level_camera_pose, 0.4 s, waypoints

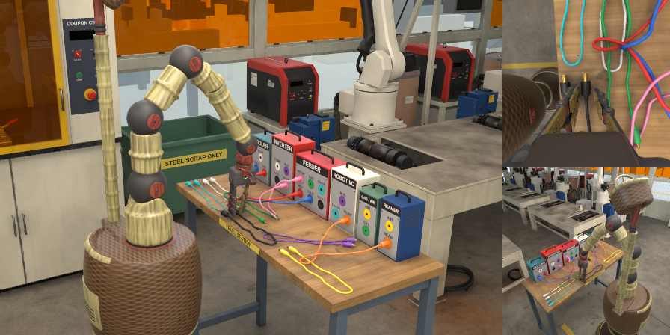R -47 930 2139, -13 98 13, 85 4 52, 30. Base. Camera 958, 0 34 94, 100 -1 0
R488733785487598513585504552030 B500500500

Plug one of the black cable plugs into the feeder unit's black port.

R488735785487598513585504552000
